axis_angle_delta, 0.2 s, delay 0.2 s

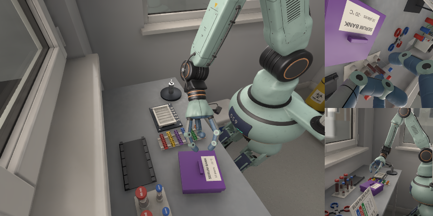R 352 137 147, 17 75 -64, 26 59 76, 37, tips 0 28 103, 22 12 147, -22 13 147. Base. Camera 565 369 595, -23 -68 -69, -95 32 -1

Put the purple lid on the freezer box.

position: 0.0 -0.3 0.5; rotation: 0.54 0.43 0.72 0.2; gripper: 3.8; thumb: 0.0 -0.1 0.0; index: 0.1 0.1 -0.1; middle: 0.0 0.0 0.0
